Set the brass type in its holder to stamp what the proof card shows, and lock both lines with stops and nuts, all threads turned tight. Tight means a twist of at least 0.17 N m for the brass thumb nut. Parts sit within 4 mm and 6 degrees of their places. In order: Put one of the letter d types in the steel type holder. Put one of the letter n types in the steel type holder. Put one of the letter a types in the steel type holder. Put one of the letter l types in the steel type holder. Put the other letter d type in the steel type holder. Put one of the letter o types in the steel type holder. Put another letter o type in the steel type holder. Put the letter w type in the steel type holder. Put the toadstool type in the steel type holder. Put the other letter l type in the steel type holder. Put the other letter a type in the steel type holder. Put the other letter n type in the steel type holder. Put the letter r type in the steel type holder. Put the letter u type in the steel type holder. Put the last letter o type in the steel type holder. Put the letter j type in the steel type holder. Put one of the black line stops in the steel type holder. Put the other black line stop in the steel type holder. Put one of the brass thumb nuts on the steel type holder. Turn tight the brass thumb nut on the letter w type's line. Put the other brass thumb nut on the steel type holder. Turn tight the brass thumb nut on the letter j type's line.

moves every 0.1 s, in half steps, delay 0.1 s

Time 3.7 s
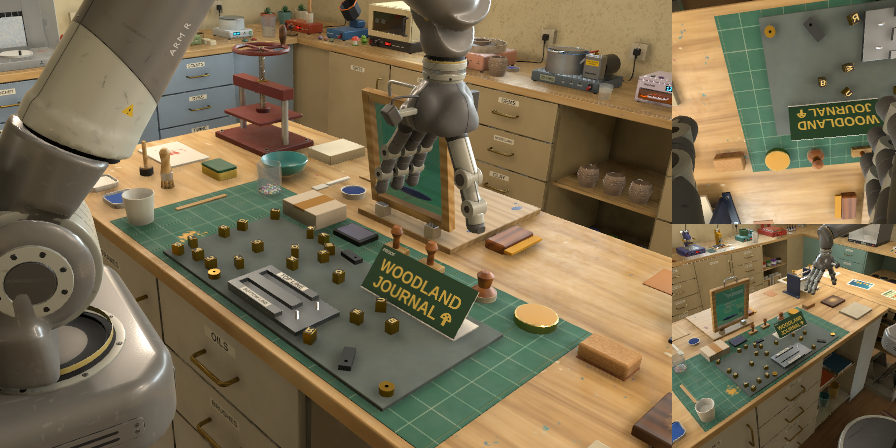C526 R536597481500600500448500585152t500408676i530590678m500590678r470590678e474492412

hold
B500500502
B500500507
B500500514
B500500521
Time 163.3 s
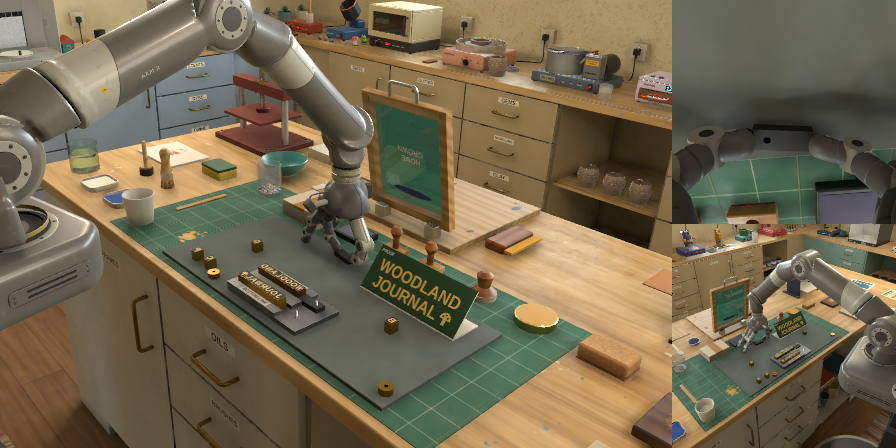C526 R505670573500600501445499584044t500464658i530607670m500531660r470611668e451539517

Ri500492505r500492505
Ri500492504r500492505
Rr500493504
Rt500502499i500497501m500497499r500499500
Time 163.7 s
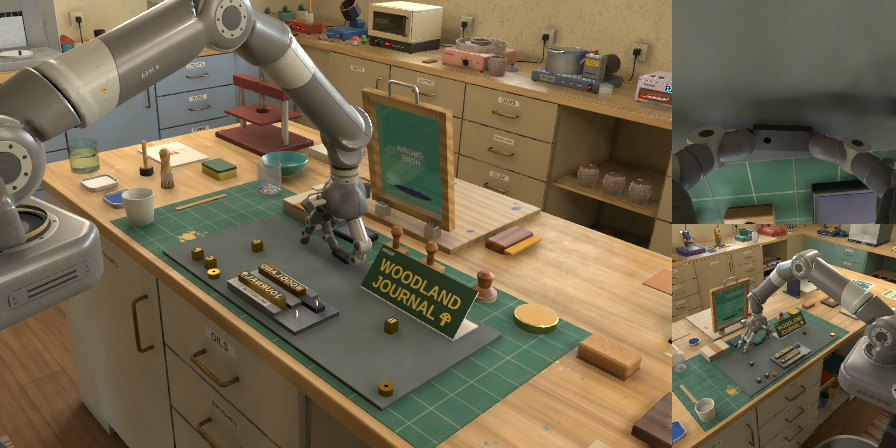C526 R504670573499600502446498584044t500464658i530604672m500531660r470603673e451538517

R502502496498498498500t500500501i500501500m500499500r500504497
Rt500499501m500502500
R502500498t500497505m500503500r500504498
R500494500t500496507m500505503
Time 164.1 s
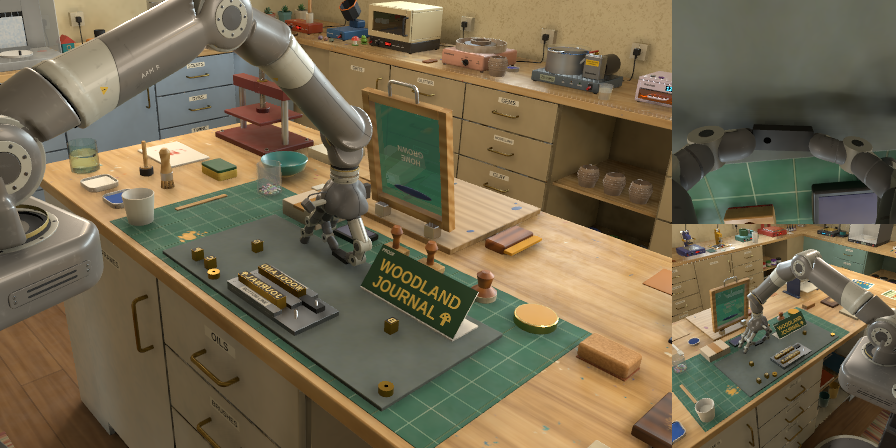C526 R504670573499600502445498584045t500464659i530606671m500532660r470606671e451538517

R500480500t500498504i500499500
R500476500i500501499m500503504r500501499
R500482500t500499500i500510493m500503504r500509494
R500492500i500515490r500513491
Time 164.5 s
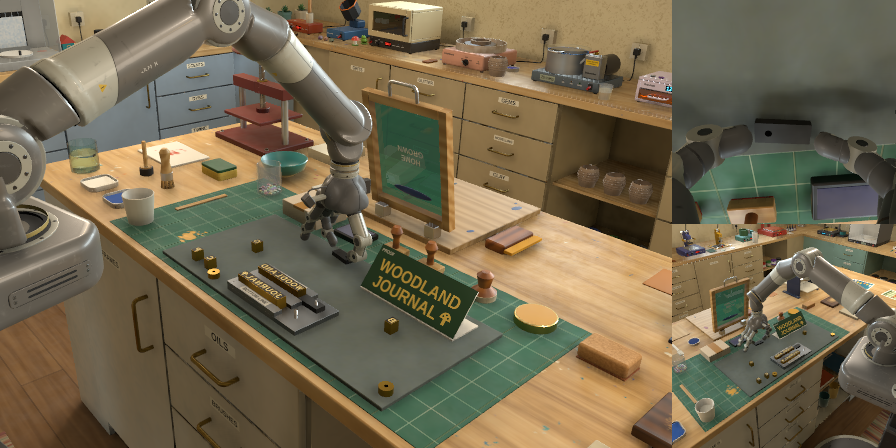C526 R504666573500600501445499584053t500461664i530605671m500537664r470607670e450536517

Ri500515489r500513490
Ri500510492r500509493
Ri500506495r500506495
Ri500504497
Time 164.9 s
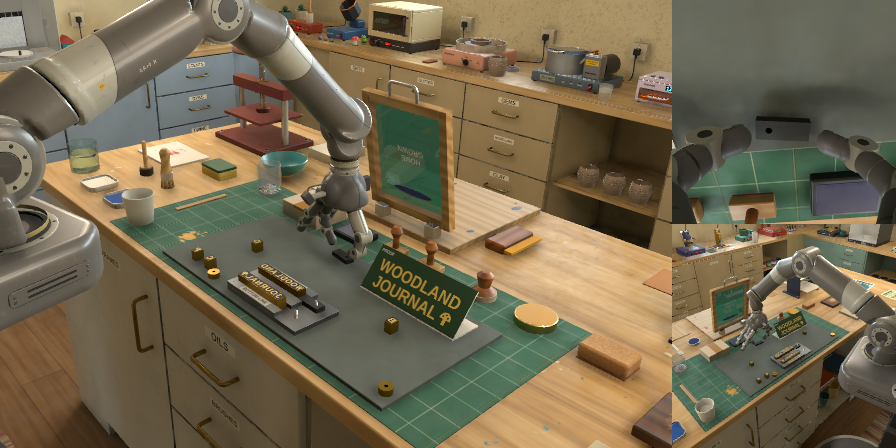C526 R504665573500600501445499584056t500459665i530622660m500539666r470622659e450535517

hold
hold
R500482500t500508494m500491494r500500499e490490503
R500460500t500507497m500498500
